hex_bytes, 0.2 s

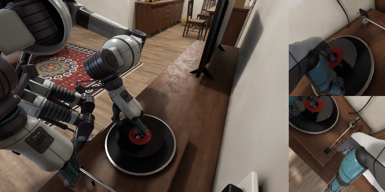R -233 362 184, -46 88 13, 85 48 -23, 119, tips 21 -14 152, 30 130 154, 6 130 154. L -47 436 358, -3 100 2, -87 -3 50, 36, tips 23 -20 139, 24 -96 139, 9 -56 79. Camera 1226, 2 61 79, 100 -3 0

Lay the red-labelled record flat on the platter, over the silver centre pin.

8018008008008008000008008008008008008008008008007B481488F800800800D45800800800800800800800800800
